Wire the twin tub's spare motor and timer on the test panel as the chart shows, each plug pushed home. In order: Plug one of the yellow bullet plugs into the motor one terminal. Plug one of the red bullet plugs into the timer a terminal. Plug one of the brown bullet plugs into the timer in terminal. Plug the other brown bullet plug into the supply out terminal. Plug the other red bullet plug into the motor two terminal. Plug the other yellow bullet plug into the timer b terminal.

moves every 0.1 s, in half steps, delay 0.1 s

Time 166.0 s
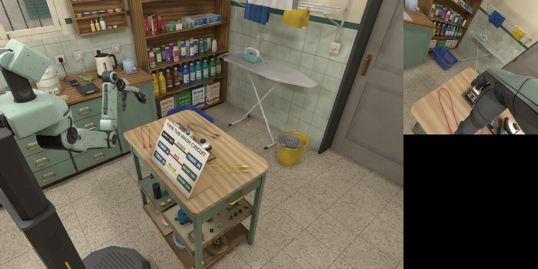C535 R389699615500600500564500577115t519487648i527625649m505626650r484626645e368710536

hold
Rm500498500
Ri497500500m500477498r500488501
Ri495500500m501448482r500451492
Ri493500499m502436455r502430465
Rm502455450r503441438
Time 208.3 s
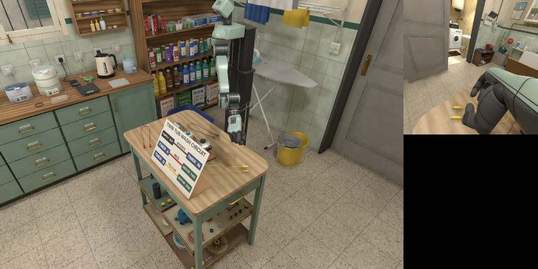C535 R558729547535592481463495407009t522536629i524576630m508552590r487548580e542720663

R500536500e500538498
R500538500e500540500
R500540500e500540500
R500540500e500540500
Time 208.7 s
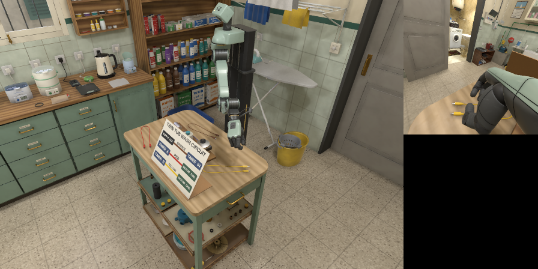C535 R558737547535592481463495407009t522536629i524576630m508552590r487548580e542728663

R500540502e500540500
R500538502e500538500
R500536500e500536500
R500534500e500536498
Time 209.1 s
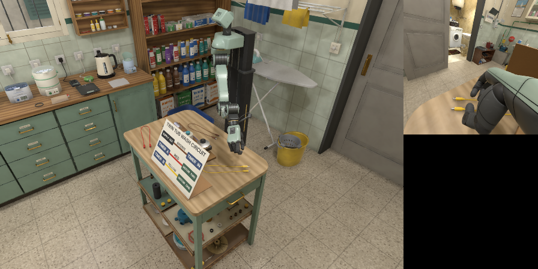C535 R558746547535592481463495407009t522536629i524576630m508552590r487548580e542737663

R500536500e500538498
R498538500e500540498
R498536500e500538498
R500528500e501534496
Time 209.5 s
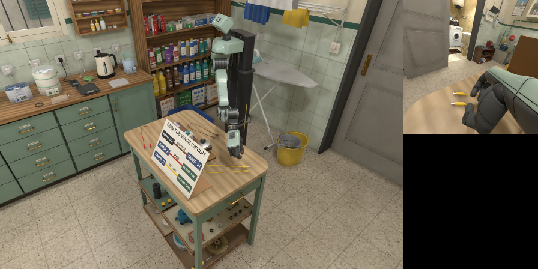C535 R558755547535592481463495407009t522536629i524576630m508552590r487548580e542746663

R500514502e501522496
R500504502
R500500500
hold
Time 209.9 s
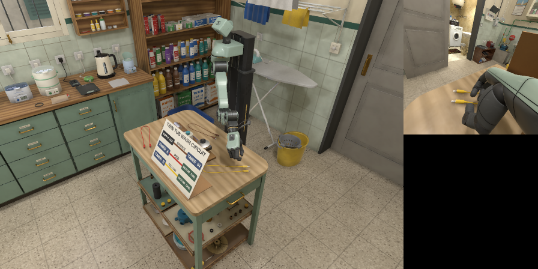C535 R558757547535592481463495407009t522536629i524576630m508552590r487548580e542751662

hold
hold
R503506496
R508512489
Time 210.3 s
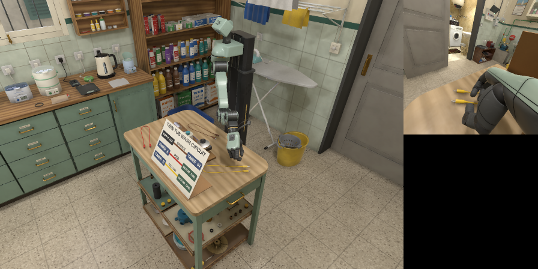C535 R558757547535592481463495407009t522536629i524576630m508552590r487548580e542751662

R513522480
R516530474
R516530476500498500500
R513528482
